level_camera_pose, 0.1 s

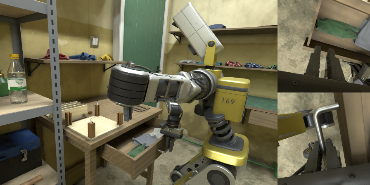R 190 468 756, -8 98 -17, -81 4 58, 10. L -33 265 659, 3 100 5, 51 -6 86, 14. Base. Camera 1182, 1 22 98, 100 -6 0
R548617439492598483419504558010 L492566415503600505551494586014 B500500500

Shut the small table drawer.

R544617442489598486419499559007
